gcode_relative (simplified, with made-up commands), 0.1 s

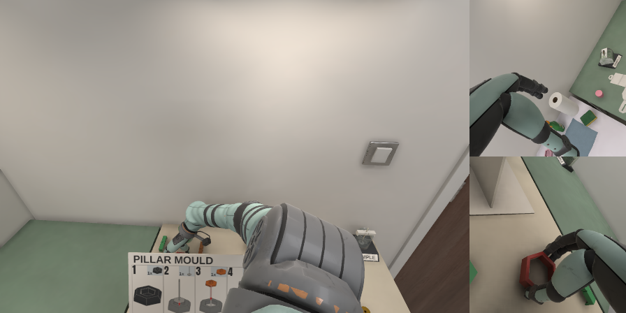R 403 -455 17, 0 0 -100, 69 72 0, 46, tips 13 9 105, 20 67 105, 6 67 105. L 308 469 597, 0 0 -100, -100 0 0, 81, tips 13 10 103, 18 -89 104, 3 -90 105. Base. Head -67 33. Camera 27 -82 787, 32 -77 -55, -92 -39 0

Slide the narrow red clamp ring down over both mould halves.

T1 G91 G1 X0.0 Y-0.2 Z15.3 A0.0 B0.0 C0.0 S31.4
